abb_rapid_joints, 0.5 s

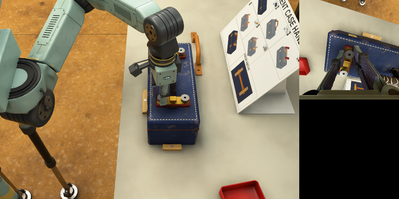R joints -69 110 66 120 60 100 113, 591 20 964, 0 0 -100, -16 99 0, 23. Torso joints 578. Base. Camera 521 -524 1639, 4 62 -78, 100 -8 -1
MoveAbsJ [-69.1,109.9,65.8,119.6,60.5,99.5,113.4], vmax, fine, tool0;
g_MoveTo 22.6;
Set_torso [577.6];
Set_base [0.0,0.0,0.0];

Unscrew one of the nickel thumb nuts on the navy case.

MoveAbsJ [-69.3,110.4,66.1,119.5,60.2,99.0,96.9], vmax, fine, tool0;
g_MoveTo 37.8;
